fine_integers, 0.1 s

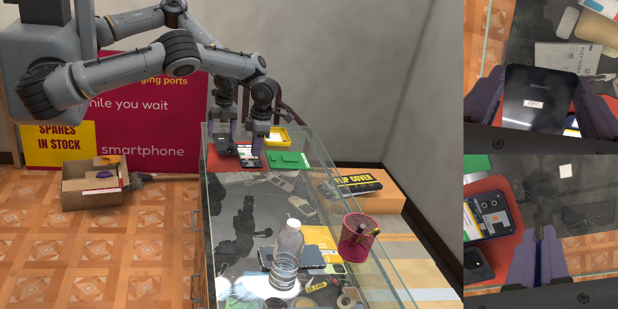R 621 -75 1060, 0 0 -100, 0 -100 0, 9. L 534 175 992, 0 0 -100, 99 10 0, 75. Base. Camera 348 -1236 1723, 14 85 -50, 99 -11 9
62058,-7514,106020,31411,8,-11,896,53422,17475,99243,21030,23336,17,7494,0,0,0

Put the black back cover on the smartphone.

62102,-7563,106057,31413,3,-6,0,56063,15687,99361,21250,23138,15,7218,1,-9,-3
